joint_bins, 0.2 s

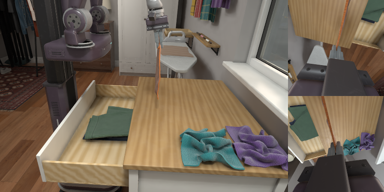R joints 0 10 10 116 0 34 -90, 430 -187 496, 18 0 -98, 98 -1 18, 7. L joints -6 -4 36 99 0 39 -84, 428 157 492, 17 -2 -99, -99 0 -17, 3. Torso joints 827. Base. Camera 395 -1116 680, -3 90 -43, 100 5 3

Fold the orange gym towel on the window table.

126 128 128 127 126 129 132 18 130 129 128 128 130 128 125 0 128 128 127 128
